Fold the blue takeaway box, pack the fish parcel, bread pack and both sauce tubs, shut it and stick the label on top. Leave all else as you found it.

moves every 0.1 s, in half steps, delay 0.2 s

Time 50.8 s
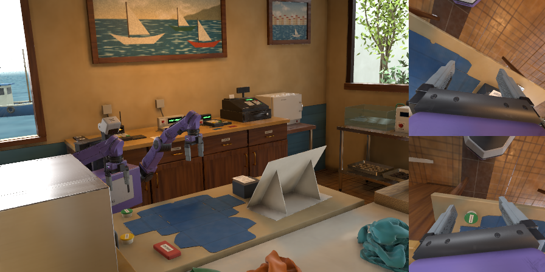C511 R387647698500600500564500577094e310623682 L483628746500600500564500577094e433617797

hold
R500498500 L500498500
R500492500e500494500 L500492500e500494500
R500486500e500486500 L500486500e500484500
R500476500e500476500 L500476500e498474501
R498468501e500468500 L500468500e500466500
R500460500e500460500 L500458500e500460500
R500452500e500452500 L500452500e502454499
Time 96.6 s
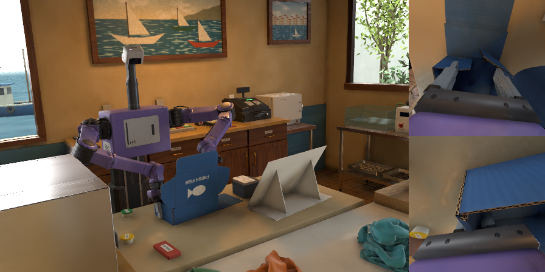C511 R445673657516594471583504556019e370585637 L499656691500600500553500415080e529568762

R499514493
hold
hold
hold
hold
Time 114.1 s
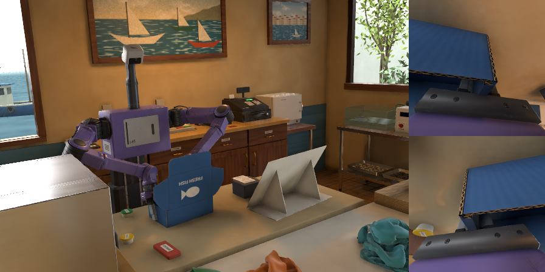C511 R439673652518594471580503560014e361585636 L490673689521595476581496559018e525570749

L506506495
L507506497
Le500510500
L505508496497498497500
hold
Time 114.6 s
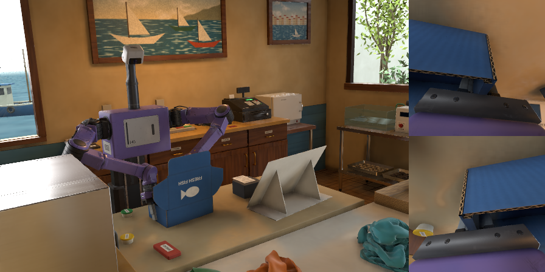C511 R439673652518594471580503560014e361585636 L490673689522594476581496559018e525570749

hold
hold
hold
hold
hold
R497508497508502504522 L505502496503500507518
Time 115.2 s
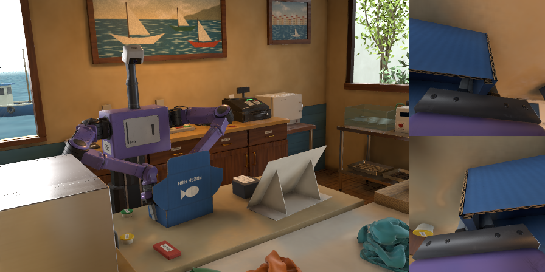C511 R439673652518594471580503560014e361584636 L490673689523594476580496559018e525570749

R497492497517502505500 L505488496508500517500
R502454496517502505500 L505450496508500517500
R503412495508502501500e478456495 L502410496e510450541
R500380500e475442497 L499380498e508436548
R498378504e476442499 L502374506498502501540e506438555
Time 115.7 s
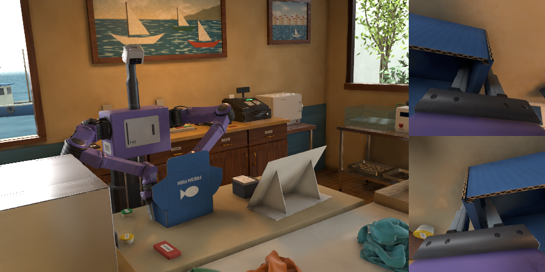C511 R439664651515597479581500559036e358580635 L491664689515597480581500559036e527566753

R500412503 L527396524500512500540e513456582
R501454502 L558426543500522500518e520484620
L587462560501532502500e520516646
L602486572501534502500e512538655
L604500578503532500500e502552655
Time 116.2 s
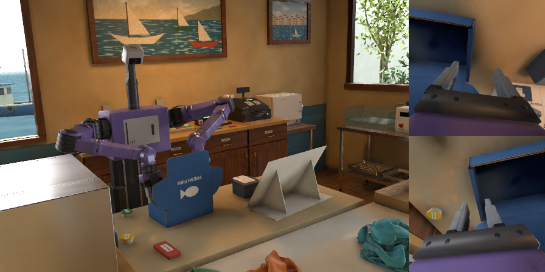C511 R439650651516597479581500559036e355573635 L498647694513597478586500551084e530559773

L601504583503526500500
L599506587503514500500
L599504590503500500500
L597502594503490500500
L595500598503486500500
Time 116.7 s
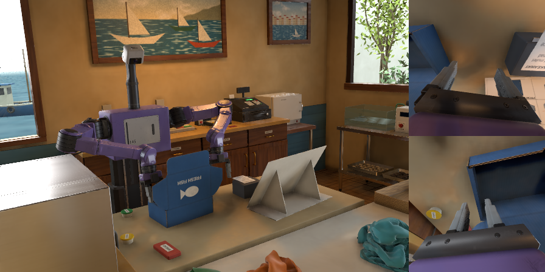C511 R439650651515597479581500559036e355572635 L520647712509597477593500537084e527571804

L593500599502488499500
L592504601502490499500
L590506599503496500500
L590512599503502500500
L590516599503508500500
